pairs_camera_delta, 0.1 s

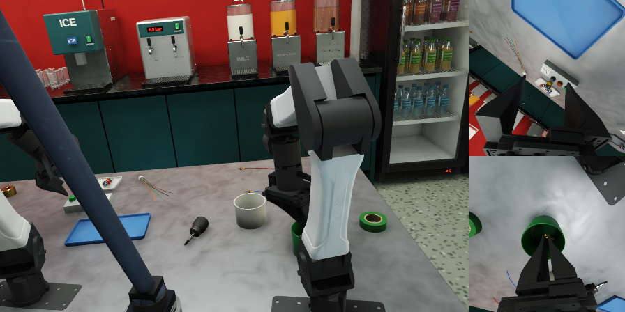R 162 154 779, 15 94 31, -72 32 -62, 7. L -411 75 961, 34 53 78, -84 55 -1, 75. Camera 527, -9 -92 -39

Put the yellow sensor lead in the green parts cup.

R: position x=+9 y=+11 z=+9 rotation rx=+5.4 ry=-6.6 rz=+2.4 grip=-7 | L: position x=+0 y=+0 z=+0
